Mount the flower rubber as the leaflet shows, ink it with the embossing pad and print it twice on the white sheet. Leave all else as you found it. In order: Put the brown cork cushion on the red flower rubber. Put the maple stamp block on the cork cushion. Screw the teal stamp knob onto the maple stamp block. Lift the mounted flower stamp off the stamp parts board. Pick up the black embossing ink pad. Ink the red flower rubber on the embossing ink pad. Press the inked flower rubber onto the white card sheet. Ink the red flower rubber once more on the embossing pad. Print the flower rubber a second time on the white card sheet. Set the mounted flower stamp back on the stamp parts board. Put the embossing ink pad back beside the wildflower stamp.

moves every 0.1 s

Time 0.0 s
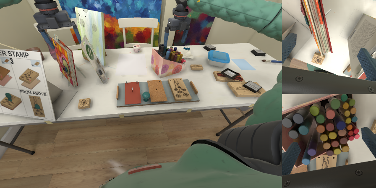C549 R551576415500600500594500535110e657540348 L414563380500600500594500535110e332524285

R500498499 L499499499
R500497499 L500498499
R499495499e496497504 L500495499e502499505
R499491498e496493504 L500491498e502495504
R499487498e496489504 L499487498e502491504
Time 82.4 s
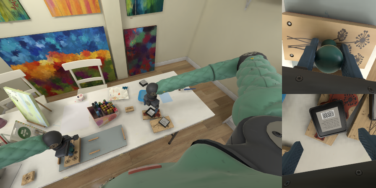C549 R521685371500600499573499432097e635578365 L388700298500600500524500403038e312581220

R499512499
R500504498
hold
hold
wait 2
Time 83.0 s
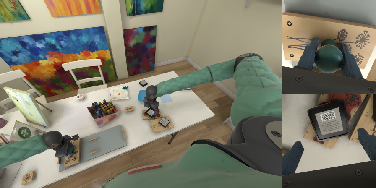C549 R520689371500600500573500432097e634580366 L388700298500600500524500403038e312581220

hold
hold
R501498499
hold
R501498499
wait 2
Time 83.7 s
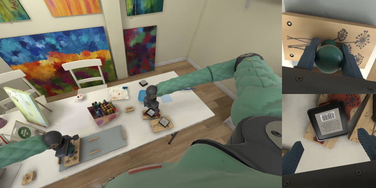C549 R521688371500600500573500432097e635579366 L388700298500600500524500403038e312581220

R503505501
R506512503500498500500
R508518504
R507520504499498500500
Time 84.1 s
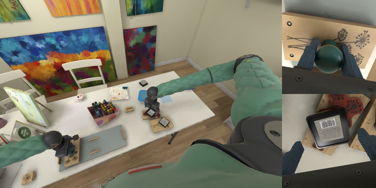C549 R523694372500600500574500433097e635581365 L388700298500600500524500403038e312581220

R505520501
R502518500
R500516499
R499513499
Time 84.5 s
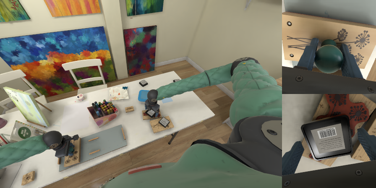C549 R524702373500600499575499434097e634585365 L388700298500600500523500403038e312581220

R500507499
hold
hold
R500499499501500500460
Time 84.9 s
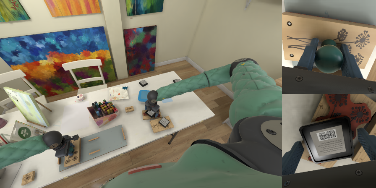C549 R524703373500600499575500434097e633586365 L388700298500600500523500403038e312581220

R500499499501500500460
R500499499500500500460
R500499500500500500460
R500499500500500500490
